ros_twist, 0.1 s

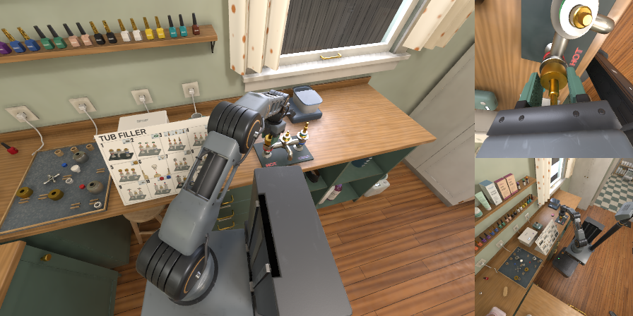R -261 -486 132, 0 0 -100, -59 81 0, 43. Base. Head -95 52. Camera -67 91 740, -5 -61 -79, -100 9 0

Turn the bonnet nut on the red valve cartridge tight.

twist: {linear: {x: 0.000, y: 0.000, z: 0.000}, angular: {x: -0.03, y: 0.03, z: -2.15}}
gripper: {position: 0.032}
cmd_vel: {linear: {x: 0.000, y: 0.000}, angular: {z: 0.00}}
head: {pan: 0.00, tilt: 0.00}
